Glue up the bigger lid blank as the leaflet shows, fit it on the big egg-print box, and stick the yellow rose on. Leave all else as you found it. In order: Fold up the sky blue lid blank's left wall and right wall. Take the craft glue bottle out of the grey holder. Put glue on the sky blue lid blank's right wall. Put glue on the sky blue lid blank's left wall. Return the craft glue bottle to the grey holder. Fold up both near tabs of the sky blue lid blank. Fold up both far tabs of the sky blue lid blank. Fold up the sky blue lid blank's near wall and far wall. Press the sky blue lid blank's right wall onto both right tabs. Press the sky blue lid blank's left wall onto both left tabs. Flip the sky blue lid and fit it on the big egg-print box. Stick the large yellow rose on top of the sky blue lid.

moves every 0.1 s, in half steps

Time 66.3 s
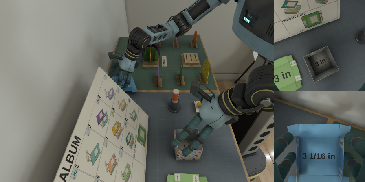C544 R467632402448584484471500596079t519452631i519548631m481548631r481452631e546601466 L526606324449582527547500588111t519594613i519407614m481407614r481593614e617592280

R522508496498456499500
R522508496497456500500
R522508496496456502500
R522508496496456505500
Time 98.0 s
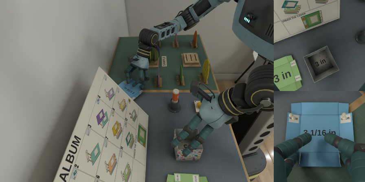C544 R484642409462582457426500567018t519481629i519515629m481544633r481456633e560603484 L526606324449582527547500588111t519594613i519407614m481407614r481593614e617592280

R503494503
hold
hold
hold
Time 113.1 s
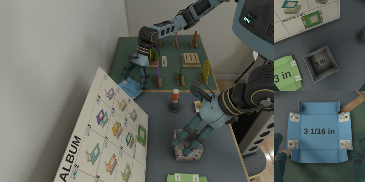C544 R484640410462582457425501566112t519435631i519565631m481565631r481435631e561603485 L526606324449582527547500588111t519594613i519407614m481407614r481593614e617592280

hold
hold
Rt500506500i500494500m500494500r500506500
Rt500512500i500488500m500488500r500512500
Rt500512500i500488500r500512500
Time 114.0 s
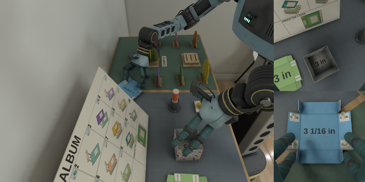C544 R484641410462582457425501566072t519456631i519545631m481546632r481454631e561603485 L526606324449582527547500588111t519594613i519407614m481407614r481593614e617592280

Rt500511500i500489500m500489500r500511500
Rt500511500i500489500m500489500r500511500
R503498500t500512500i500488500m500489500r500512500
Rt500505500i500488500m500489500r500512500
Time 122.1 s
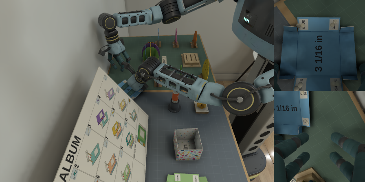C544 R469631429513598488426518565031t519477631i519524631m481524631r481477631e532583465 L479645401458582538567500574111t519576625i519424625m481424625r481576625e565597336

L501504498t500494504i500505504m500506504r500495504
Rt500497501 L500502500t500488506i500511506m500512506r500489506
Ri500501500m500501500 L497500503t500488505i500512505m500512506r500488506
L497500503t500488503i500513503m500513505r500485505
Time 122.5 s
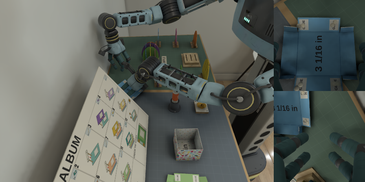C544 R469631429513598488426517565032t519476631i519524631m481524631r481476631e532583465 L479644401458582538567500574111t519567630i519432630m481426627r481574627e565596336

L499500502t500487501i500510501m500513504r500486504
Lt500487501i500513501m500511504
L500502500t500488500i500513500m500497499r500503499
Lt500500501i500502501m500498500r500502500
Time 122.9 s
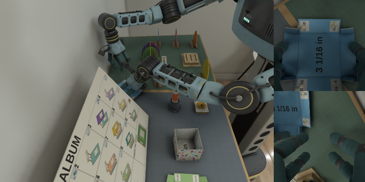C544 R469631429513598488426518565032t519476631i519524631m481524631r481476631e532583465 L479644402458582538567500574089t519552631i519446631m481429627r481570628e565596336

L501500498502500501500t500500501i500504502m500504502r500497502
L504494498503500505500t500494500i500509501m500513505r500487505
L504490498505500507500t500492500m500513506
L504488498506500508500m500512505r500488505
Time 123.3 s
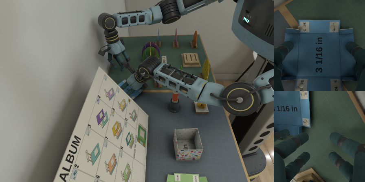C544 R469631429513598488426518565032t519476631i519524631m481524631r481476631e532583465 L479643402456581539567500574077t519547632i519454633m481430628r481569629e565597335

L503488497509500508500i500504500
L505490497509500508500
L504492498508500509500
L503492497508500509500
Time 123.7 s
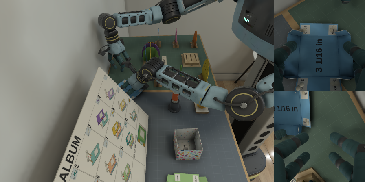C544 R469631429513598488426518565032t519476631i519524631m481524631r481476631e532583465 L479641402452577543567500574071t519545632i519457632m481433630r481566630e567599332

L503494497508500509500
L503496497508500509500
L503496497508500509500
L504498498
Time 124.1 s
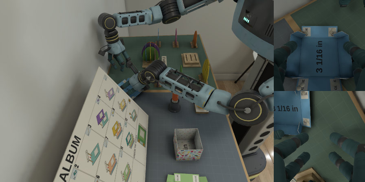C544 R469631429513598488426518565032t519476631i519524631m481524631r481476631e532583465 L479640401448572546567501574071t519545632i519457633m481436631r481565631e570601330

hold
Lt500497500i500504500m500510503r500489503
L501502498t500494499i500506499m500511503r500489503
L501504498t500494499
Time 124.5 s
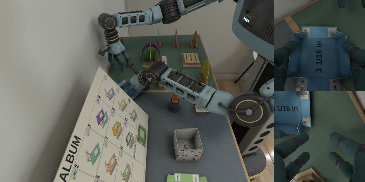C544 R469631429513598488426518565032t519476631i519524631m481524631r481476631e532583465 L479640401447571547567500574068t519544632i519459633m481440633r481561632e570602330

Lt500494499i500506499m500509501r500491501
Lt500494499i500506499m500509500r500490500
Lt500509500i500490500m500506497r500493497
Li500488500m500504496r500495496
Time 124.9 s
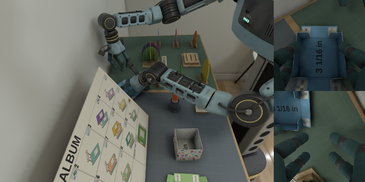C544 R469631429513598488426518565032t519476631i519524631m481524631r481476631e532583465 L479641401447571547567500574054t519536631i519465631m481450634r481550634e570602330

Lm500503496r500497496
Lm500503496
Lt500501500r500498498
Lm500502499r500498499
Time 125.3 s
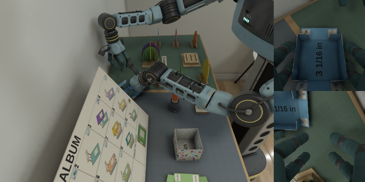C544 R469631429513598488426518565032t519476631i519524631m481524631r481476631e532583465 L479641401447571547567500574078t519547631i519453632m481453629r481547629e570602330

Lr500498500
Lm500502501
R503500497 Lm500502502r500498501
R503502484 Lr500498502
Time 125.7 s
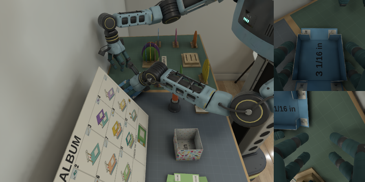C544 R469632429513598488426518565032t519476631i519524631m481524631r481476631e532583465 L479641401447571547567500574078t519548631i519453631m481453629r481547629e570602330

R502506470
R501510453 Lm500501502
R500514442
R498514435 Lr500499501
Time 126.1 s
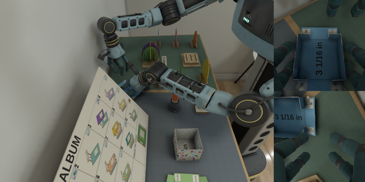C544 R468634422513598488426518565032t519476631i519524631m481524631r481476631e531583459 L479641401447571547567500574078t519548631i519453631m481453631r481547631e570602330

R498518435
R502526446
R503536463 Lm500502500
R506538481
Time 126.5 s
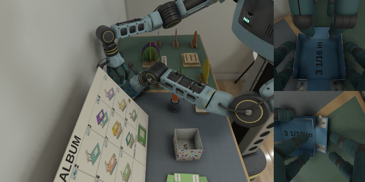C544 R468638412513598488426518565032t519476631i519524631m481524631r481476631e530582451 L479641401447571547567500574078t519548631i519453631m481453632r481547631e570602330

R505532491
R504524498
R503518500
R504510498
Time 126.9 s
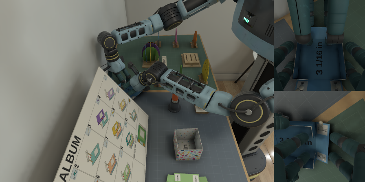C544 R468644411513598488426518565032t519476631i519524631m481524631r481476631e531583449 L479641401447571547567500574078t519548631i519453631m481453631r481547631e570602330

R507502495
R510498495
R510496495
R510494495
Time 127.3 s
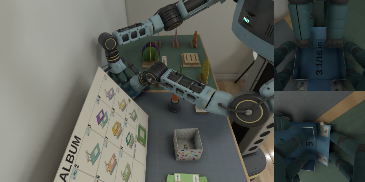C544 R469644410513598488426517565032t519476631i519524631m481524631r481476631e531584449 L479641401447571547567500574078t519548631i519453631m481453631r481547631e570602330

R508492497 Lm500501499
R508492497
R507492495 Lr500498499
hold
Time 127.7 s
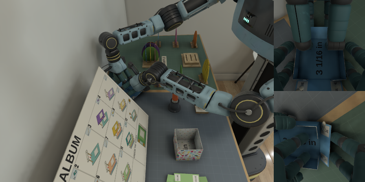C544 R470643410513598488426517565032t519476631i519524631m481524631r481476631e532585450 L479641401447571547567500574078t519548631i519453631m481453631r481547631e570602330

hold
R504498498 Lm500501500r500499500
hold
hold
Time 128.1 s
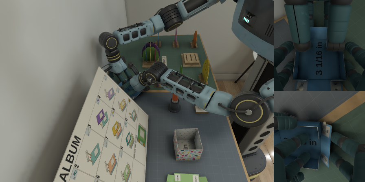C544 R470643409513598488426518565032t519476631i519524631m481524631r481476631e532585450 L479641401447571547567500574078t519548631i519453631m481453630r481547631e570602330

Rt500505500i500495500m500495500r500505500 Lm500501501
R504498498
Rt500505500i500495500r500505500
R505500497t500505500i500495500m500495500r500505500 Lr500499501
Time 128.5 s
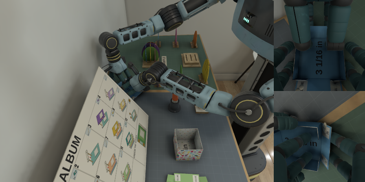C544 R470643409513598488426518565023t519481631i519520631m481520631r481480631e532585450 L479641401447571547567500574078t519548631i519453631m481452631r481547631e570602330

R504502498t500505500i500495500m500495500r500505500
R504504498t500505500i500495500m500495500r500505500
Rt500505500i500495500m500495500r500505500 Lm500501500
Rt500505500i500495500m500495500r500505500
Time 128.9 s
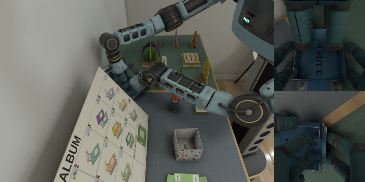C544 R470644409513598488426518565012t519486631i519515631m481515631r481485631e532585450 L479641401447571547567500574078t519548631i519453631m481453631r481547631e570602330

Rt500505500i500495500m500495500r500505500
Rt500505500i500495500m500495500r500505500
Rt500505500i500494500m500495500r500505500
Rt500505500i500494500m500495500r500505500
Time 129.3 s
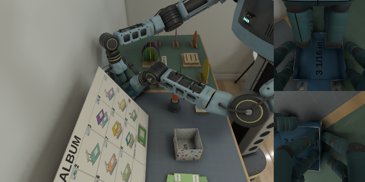C544 R470644409513598488426518565001t519492631i519510631m481510631r481491631e532585450 L479641401447571547567500574078t519548631i519453631m481453631r481547631e570602330

Ri500497500m500495500r500505500
Rt500502499i500496498m500497499r500503499
Rt500504497i500492496m500494497r500506497 Lr500499500
Rr500505497
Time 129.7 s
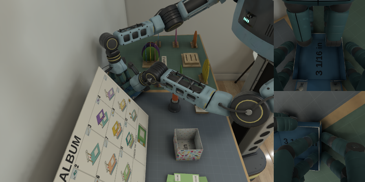C544 R470644409513598488426518565000t519494631i519508632m481508632r481494631e532585450 L479641401447571547567500574078t519548631i519453631m481452631r481547631e570602330

Ri500493497
Ri500494497 Lr500498499
hold
hold
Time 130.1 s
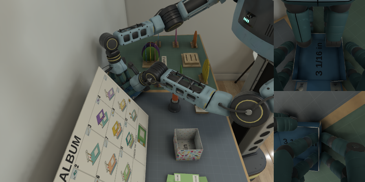C544 R470644409513598488426517565000t519494631i519508631m481507631r481494631e532585450 L479641401447571547567500574078t519548631i519453631m481452631r481547631e570602330

Lr500499500
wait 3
Lm500502500
hold
Lr500499501
hold
hold
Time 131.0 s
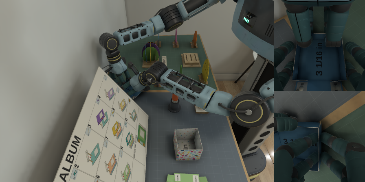C544 R470644409513598488426517565000t519494631i519508631m481508631r481494631e532585450 L479641401447571547567500574078t519548631i519453631m481453631r481548631e570602330

hold
hold
hold
hold
hold
Lm500501500
hold
hold
Lr500498500
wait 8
Lr500499499
hold
hold
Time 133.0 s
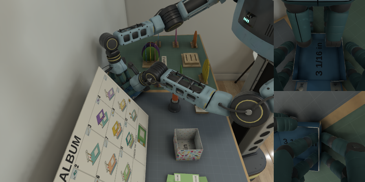C544 R470644409513598488426518565000t519494631i519508631m481508631r481494631e532585450 L479641401447571547567500574078t519548631i519453631m481453631r481547631e570602330

Lr500499500
hold
hold
hold
Lr500499501
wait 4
Rt500504499m500494497
Lm500502500
hold
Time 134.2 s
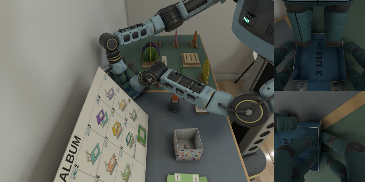C544 R470644409513598488426517565000t519494631i519508631m481507631r481494631e532585450 L479641401447571547567500574078t519548631i519453631m481453631r481547631e570602330

Lr500498500
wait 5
Lr500499500
hold
hold
Lm500501501
hold
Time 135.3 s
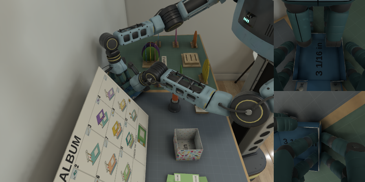C544 R470644409513598488426518565000t519494631i519508631m481507631r481494631e532585450 L479641401447571547567500574078t519548631i519453631m481453631r481547631e570602330

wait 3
Lm500501500
hold
hold
Lm500502499
hold
hold
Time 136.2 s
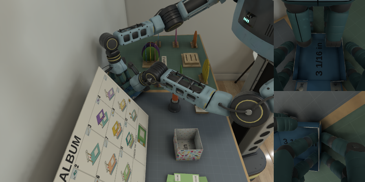C544 R470644409513598488426518565000t519494631i519508631m481507631r481494631e532585450 L479641401447571547567500574078t519548631i519453631m481453631r481547631e570602330

hold
Lm500501500
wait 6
Lm500501501
hold
hold
hold
hold
hold
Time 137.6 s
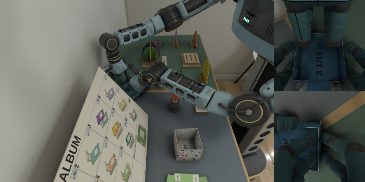C544 R470644409513598488426518565000t519494631i519508631m481507631r481494631e532585450 L479641401447571547567500574078t519548631i519453631m481453631r481547631e570602330

hold
hold
hold
Lm500501500
hold
Rt500505498i500495498r500504498
hold
Lm500502499
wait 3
Lr500499500
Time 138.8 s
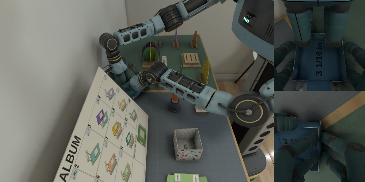C544 R470644409513598488426518565000t518494631i519508631m481507631r481494631e532585450 L479641401447571547567500574078t519548631i519453631m481453630r481547631e570602330

hold
Lr500500499
Lm500501501r500499500
Lr500499500
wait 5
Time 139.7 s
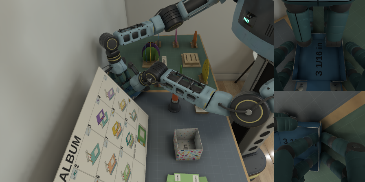C544 R470644409513598488426518565000t518494631i519508631m481507631r481494631e532585450 L479641401447571547567500574078t519548631i519453631m481453631r481547631e570602330

hold
Lm500502500
Lr500500501
hold
hold
hold
hold
Lr500500499
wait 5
Lt500505500i500495499m500496500r500504500
Lm500495500
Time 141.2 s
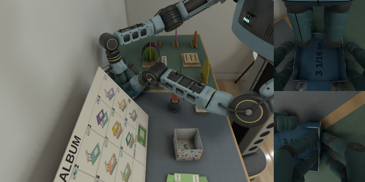C544 R470644409513598488426518565000t518494631i519508631m481507630r481494630e532585450 L479641401447571547567500574082t519550631i519451631m481451631r481549631e570602330

Lt500504500m500495500
Li500498500
L503494497m500499500
L509474492
L516452485501498498500
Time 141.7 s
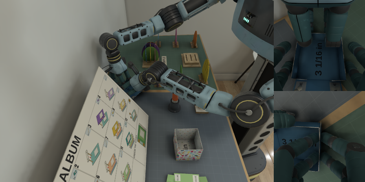C544 R470644409513598488426518565000t518494631i519508631m481507630r481494631e532585450 L480640401447571547567500574087t519552631i519448631m481448631r481552631e571602329

L520448483504488490500
L517456486507480480500
L515464489508472473500e489488504
L513466488509470471500
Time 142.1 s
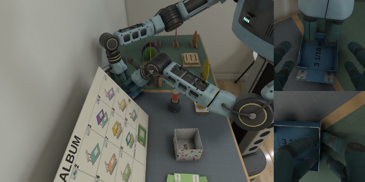C544 R470644409513598488426518565000t518494631i519508631m481507630r481494631e532585450 L482631398450574544558491581088t519552631i519448631m481448631r481552631e570601327

L515468486508470470500
L516472488508470470500
L516476488508468470500
L515478489507466471500
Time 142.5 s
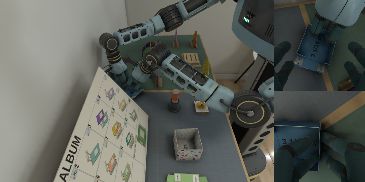C544 R470644409513598488426518565000t518494631i519508631m481507630r481494630e532585450 L485626396456581539539477589088t519552631i519448631m481448631r481552631e569600329

L515482489505466473500
L515484489505466473500
R504498501500502500500 L515490486504466474500
R507498501 L515492486504466474500
